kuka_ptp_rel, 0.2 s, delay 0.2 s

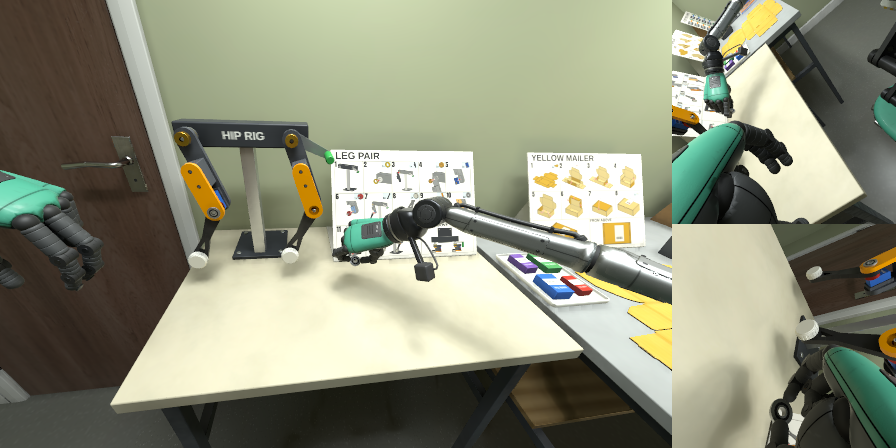R joints 102 52 -89 93 100 -41 -55, 653 -143 61, 48 -1 -87, 15 99 7, 10, tips 18 29 107, 18 63 108, 6 45 63, -10 42 56, -22 41 51. L joints 101 68 -60 94 124 -97 -56, 479 276 203, 0 -1 -100, 3 100 -1, 52, tips 15 -13 124, 24 -80 125, 6 -80 125, -10 -40 66, -22 -39 60. Torso joints 144. Base. Camera 212 -15 407, 86 -16 -48, -16 -99 4

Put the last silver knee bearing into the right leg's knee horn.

R: PTP_REL {A1 2.20, A2 0.50, A3 -0.66, A4 6.45, A5 -11.35, A6 1.33, A7 0.12}
R: GRIP(0.0)
L: PTP_REL {A1 0.01, A2 0.07, A3 0.03, A4 0.09, A5 0.03, A6 0.01, A7 0.03}
L: GRIP(52.8)
